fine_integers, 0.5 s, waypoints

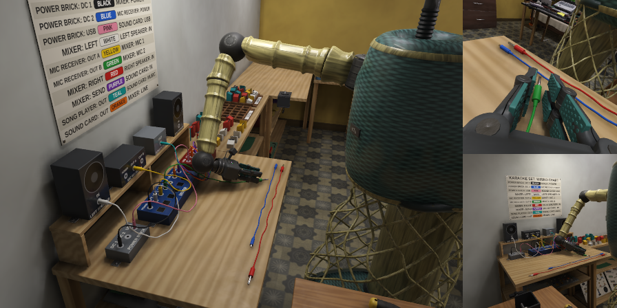R 448 -265 34, -93 -8 -37, -8 100 0, 21. Base. Camera 736 912 762, -14 -87 -46, -99 15 2
44825,-26454,3420,785,-19480,551,2064,0,0,0

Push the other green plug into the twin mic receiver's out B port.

44776,-26489,2861,792,-19472,549,1068,3,1,-2
